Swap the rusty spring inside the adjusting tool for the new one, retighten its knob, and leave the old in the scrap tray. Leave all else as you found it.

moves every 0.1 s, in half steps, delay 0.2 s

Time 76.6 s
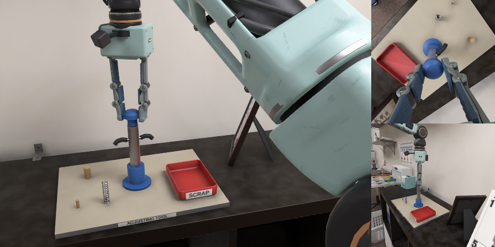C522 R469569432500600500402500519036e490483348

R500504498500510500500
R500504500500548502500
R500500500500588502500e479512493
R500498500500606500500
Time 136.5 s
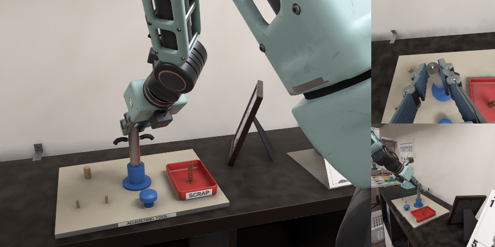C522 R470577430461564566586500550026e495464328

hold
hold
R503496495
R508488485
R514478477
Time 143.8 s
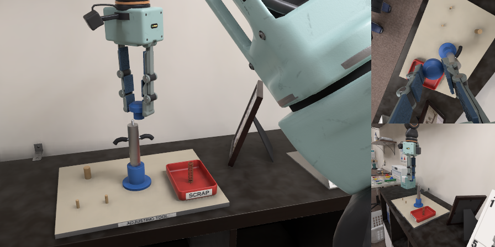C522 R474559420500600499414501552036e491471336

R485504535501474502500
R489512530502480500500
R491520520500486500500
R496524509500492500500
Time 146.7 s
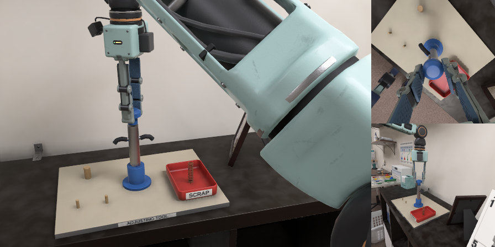C522 R469568432500600500533500594036e483488346

R500502502500608500500
R500502502500606500500
R500502502500608500500e481520493
R500500500500608500500
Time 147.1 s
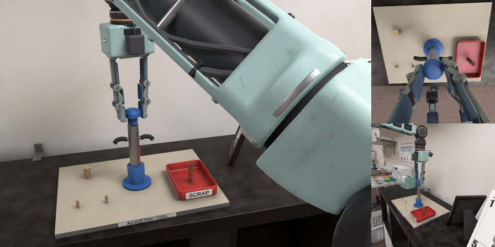C522 R469568432500600499591500541036e480491346

R498500500500606500500
R498500500500608502500
R498500501500606502500
R498500501500606502500
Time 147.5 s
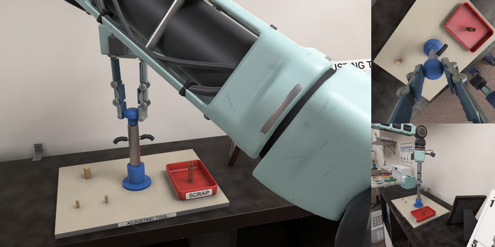C522 R469568432501600500592499461036e476495345

R500500502501606502500
R500500502501608502500
R500500502501608502500
R500500502500606502500
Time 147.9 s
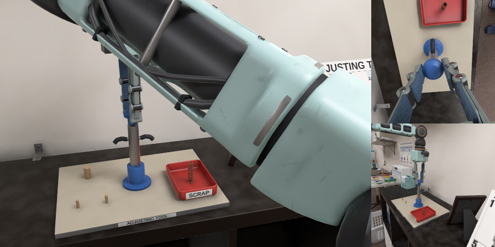C522 R469568432501600499535499406036e474498345

R500500502500606500500
R500500502500606500500
R500500500500608500500
R500500500500608500500e490518498
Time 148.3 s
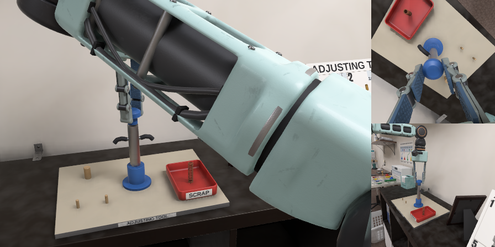C522 R469568432500600499457500410036e473501345

R500500500500600502500
R500500500500564502500
R500500500500528502513
R500500500500504500500
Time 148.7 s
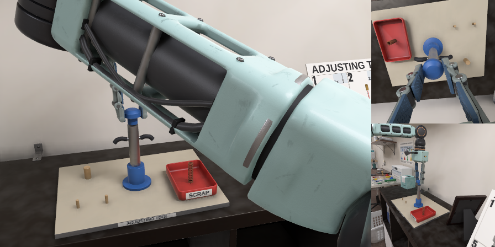C522 R469568432500600500407500464036e471505345

R500500500500488500500
R500500500500450500500
R502500500500410500500
R500500500500392500500
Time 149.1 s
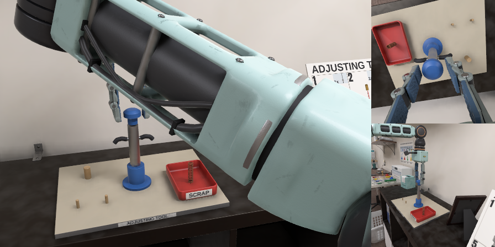C522 R469568432500600500407500462049e471505345

R500500500502390500500
R500500500502390500500
R500500500500390498500
R500498500500388498500e504494499
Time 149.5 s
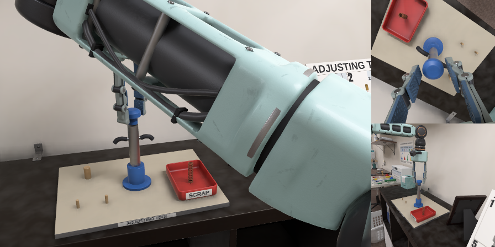C522 R469568432500600500463500407049e472502345

R500500500502390499500
R500500498502392500500
R500500500500390500500
R500500500500388498500
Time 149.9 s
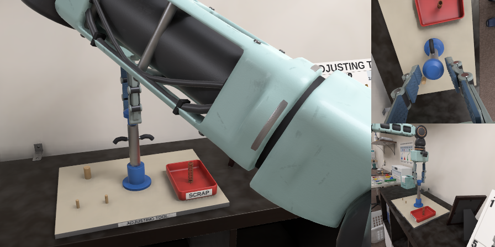C522 R469568432500600500544500410049e473499344

R500500500502392499500
R500500500502390500500
R502500500500390500500
R500500500500392498500
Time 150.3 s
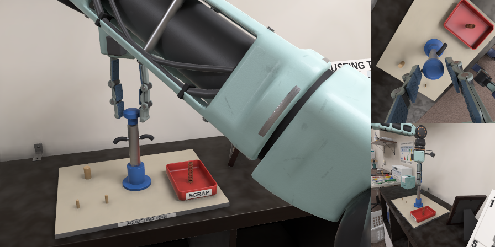C522 R469568432500600500596500473049e476496345

R498500500502390499500
R500500500502390500500
R502500500500390500500
R500500500500390500500
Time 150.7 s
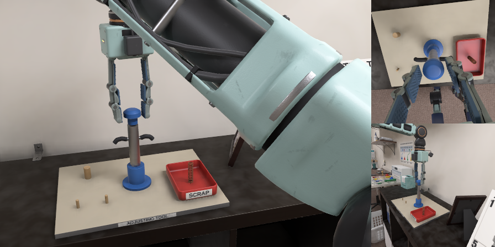C522 R469568432500600500585500553049e479492345

R498498500502390500500
R500500498502390500500
R500500500500390498500
R500500500500390498500
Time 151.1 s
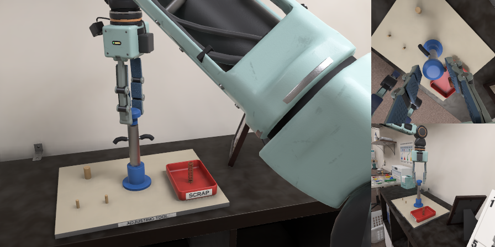C522 R469568432500600500517500599049e482488346

R500500500500392500500
R502500499500392500500
R502500500500390500500
R500500500500388500500
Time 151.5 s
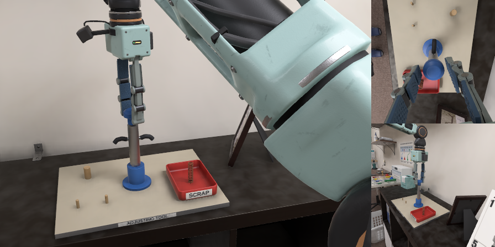C522 R469568432500600500439500579049e486485347

R500500500502400500500
R500500500502438500500
R500498500500478500500
hold
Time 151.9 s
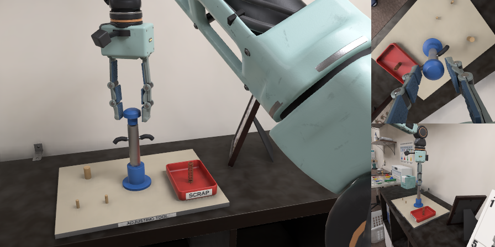C522 R469568432500600500401500515049e490482348

hold
R500502498500500500481
hold
hold
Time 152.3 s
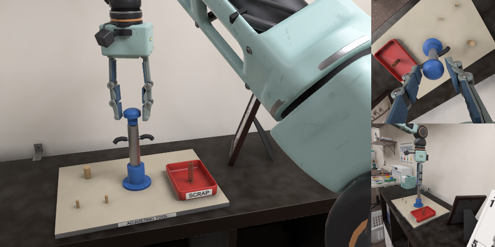C522 R469568432500600500401500510049e491482348

hold
hold
hold
R500498500500508500493
R500498500500548500504
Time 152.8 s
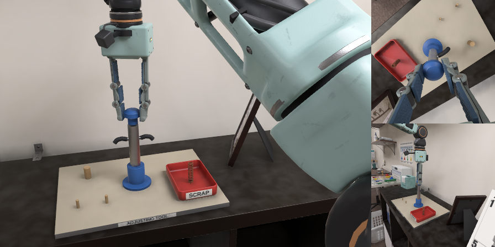C522 R469568432500600500401500510036e491482348

R500498500500588500500e477514492
R500498500500606500500
R500498500500610500500
R500498500500608500500
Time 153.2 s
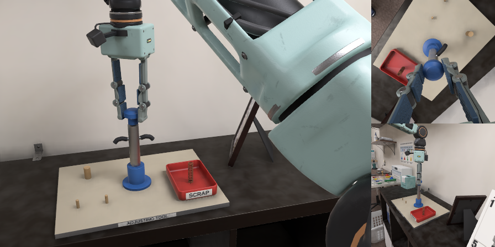C522 R469568432500600500410500544036e489483347

R500498500500608502500
R500498500500610502500
R500498500500610500500
R500498500500608500500
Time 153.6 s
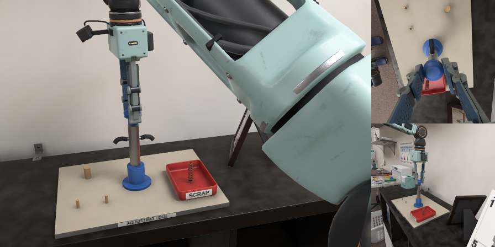C522 R469568432500600500471500596036e484486346

R500498500500612500500
R500498500500610502500
R500498500500610502500
R498498500500610502500
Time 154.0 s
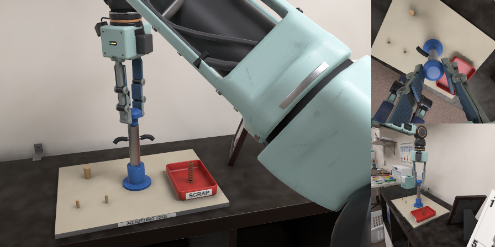C522 R469569432500600500552500585036e481490345

R498498500498608500500
R498498500498610501500
R498498500500610502500
R499498498500610502500
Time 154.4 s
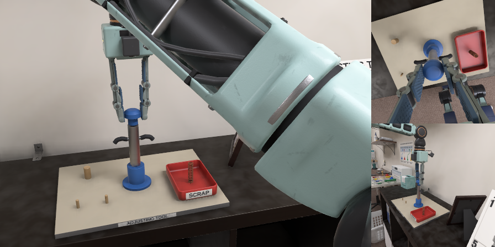C522 R469569432501600500598499519036e478493345

R498498500500612502500
R500498500499610504500
R500498500501608502500
R500496502501608502500
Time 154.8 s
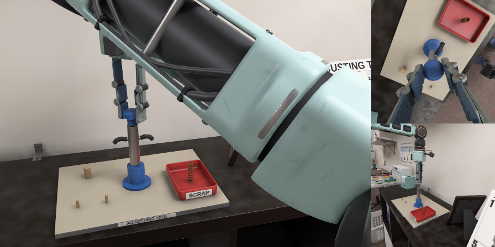C522 R469569432501600500579499439036e475497345

R500496502500610502500e488522499
R500496502500610502500
R500498500500608500500
R500498500500610500500
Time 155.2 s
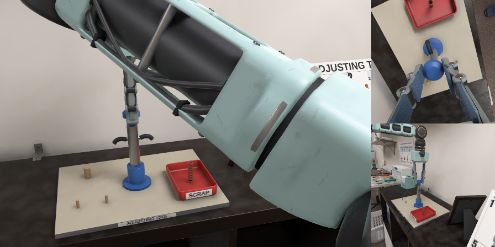C522 R469569432500600499508499400036e473501345

R500496500500608500500
R500496500500610502500
R500496500500604502500
R500496500500568502500
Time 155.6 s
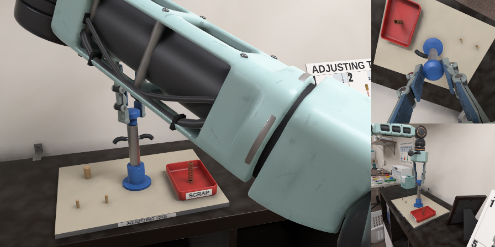C522 R469569432500600500432500426036e471504344

R498496500500528502513
R500496500500504502500
R502500500500488500500
R500504500500450500500
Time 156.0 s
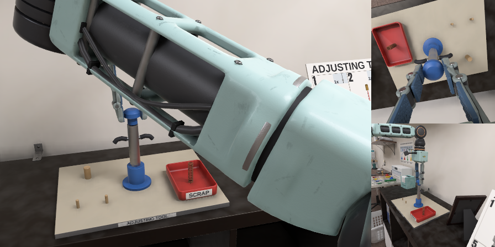C522 R469568432500600500405500470040e470505344

R500502500500410500500
R502500500500396500500
R500500500500390498500
R500500498502390499500
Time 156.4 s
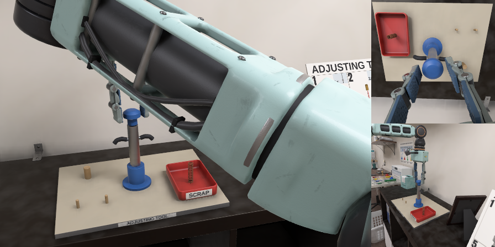C522 R469568432500600500421500438049e471504344

R500500498502388500500
R500500500500390500500e506492501
R500500500500388498500
R498500500502390499500
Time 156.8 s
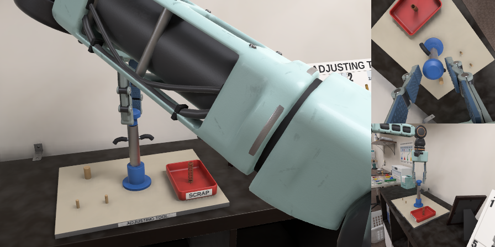C522 R469568432500600500493500400049e473500344

R500498500502392499500
R502500500500392498500
R500502500500392500500
R500500500500390500500
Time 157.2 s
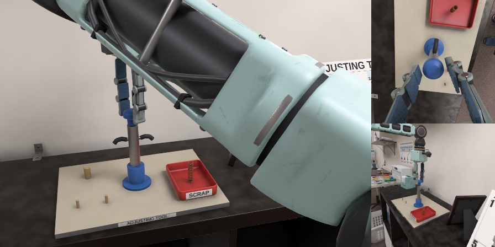C522 R469568432500600500570500429049e474497344

R500498500502392500500
R500500500502390500500
R500500498500392498500
R500500500500392498500
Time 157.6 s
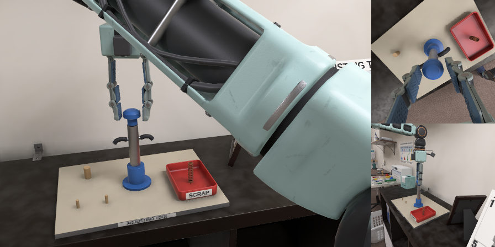C522 R469568432500600500600500504049e477494345

R500500502502390500500
R500500500502392500500
R500498500500390500500
R500500500500388500500
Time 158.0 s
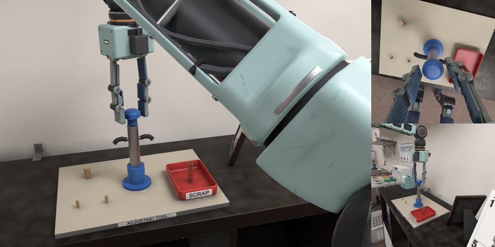C522 R469568432500600500564500577049e480490345

R500500500500390500500
R500500498500392498500e512490501
R500500500502390500500
R500500500500392500500
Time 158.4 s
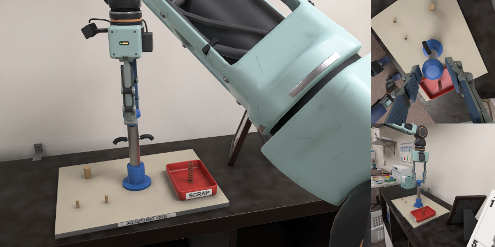C522 R469568432500600500487500599049e484487346

R502500500500390500500
R500500500500388500500
R500500498502398500500
R500500500502438500500
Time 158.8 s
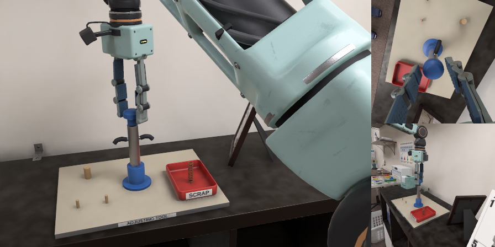C522 R469568432500600500417500556049e488484347

hold
hold
R498500500
hold
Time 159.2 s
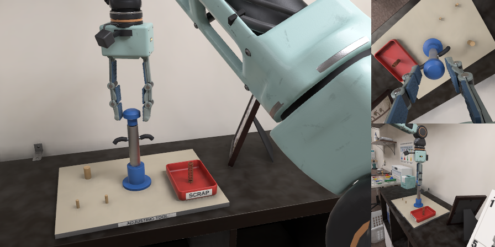C522 R469568432500600500401500510049e490482348

hold
R500500500500500500481
hold
hold
hold
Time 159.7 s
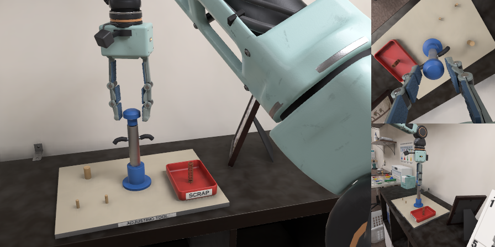C522 R469568432500600500401500511047e490482348

hold
R500500500500500500493
R500500500500524500500
R500500500498568500504
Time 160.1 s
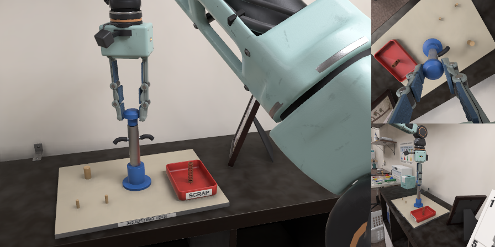C522 R469568432500600500401500511036e490482348

R500500500498600500500
R500500500500610500500
R500500500500610500500
R500500500500608500500
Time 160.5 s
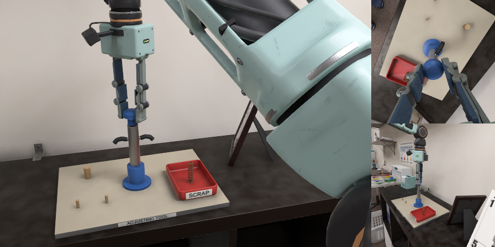C522 R469568432500600500421500561036e488483347

R500500500500610500500
R500500500500612502500
R500500500498610501500e478522497
R500498500498610500500
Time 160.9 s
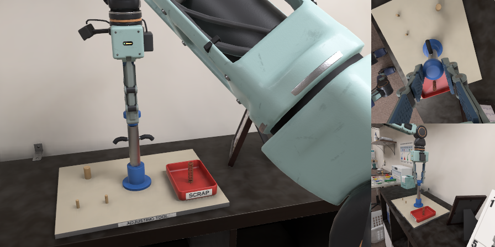C522 R469568432500600500492500600036e484486346

R498498500498610500500
R498498500500610500500
R500498500500610502500
R500498500498610501500
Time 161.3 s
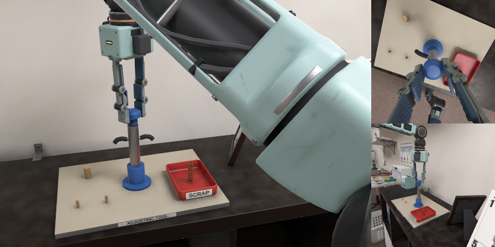C522 R469568432500600500569500573036e480490345

R500498500498612501500
R498498500500610502500
R499498498500610502500
R498498500500610502500
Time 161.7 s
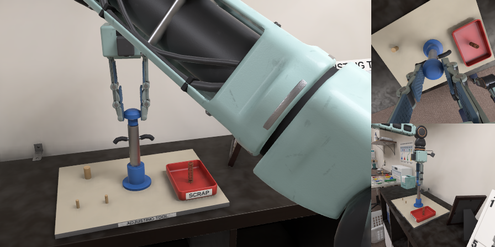C522 R469568432501600500600499498036e477494345

R498498501500608502500
R500498502501608502500
R500498502501612502500
R500498502501612502500
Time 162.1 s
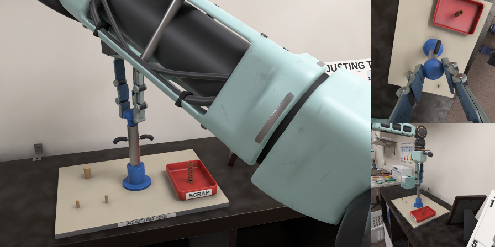C522 R469568432501600499566499425036e475498345

R500498502501608502500
R500498500501612502500
R500498500502610500500
R500498500500610500500
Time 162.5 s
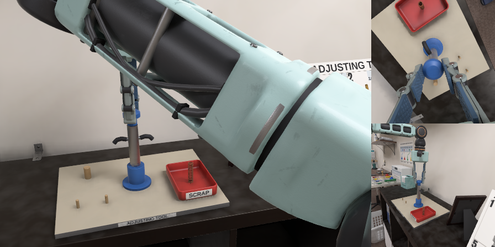C522 R469569432500600499488499401036e473501345

R500498502500608502500e493520504
R500498500500610502500
R500498500500588502500
R500498500498548501500
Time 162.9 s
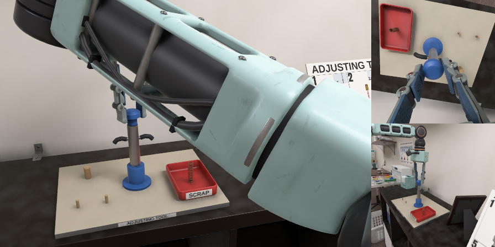C522 R469569432500600500419500442036e471504344

R500496500498512501513
R500496500500498502500
R500498498500470500500
R500502498500428500500
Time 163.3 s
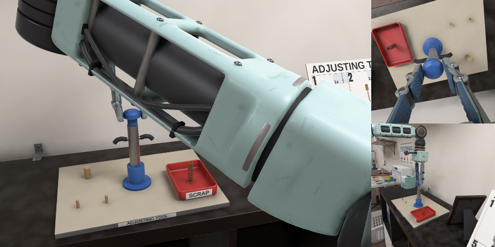C522 R469568432500600500405500469043e471506345

R500502500500400500500
R502500500502392500500
R500500500502390499500
R500500498500390498500
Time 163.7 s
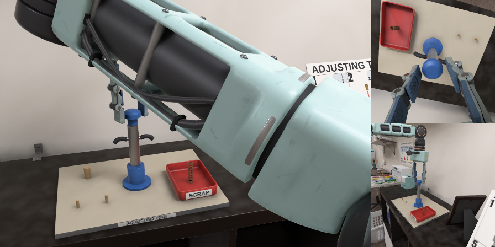C522 R469568432500600500436500423049e471504345

R500500500500390498500
R500500502500388500500
R498500500502388500500e504490499
R500500500502390499500
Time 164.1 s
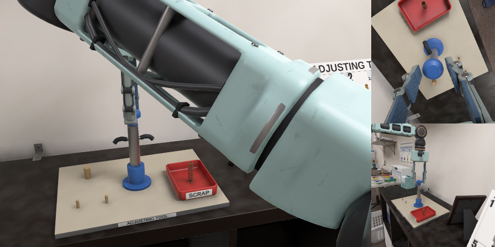C522 R469568432500600500514500401049e473500344

R500500500502390499500
R502500500500392500500
R502500500500392500500
R500500500502390499500
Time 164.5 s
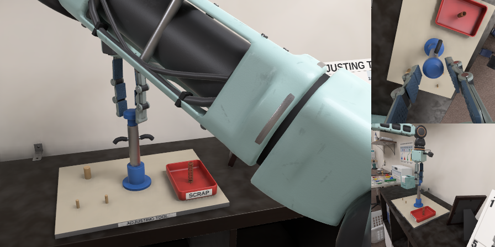C522 R469568432500600500583500444049e474497344

R499500498502390499500
R500500500500390500500
R502500500500390500500
R500500500502390500500
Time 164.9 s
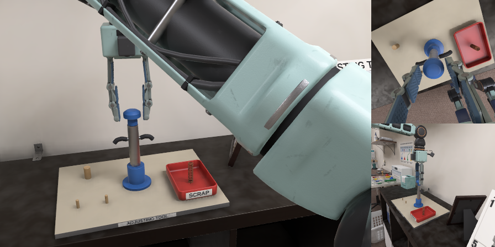C522 R469568432500600500597500524049e477494344

R499500498502392499500
R500500500500390498500
R500500500500390500500
R500500500500390500500
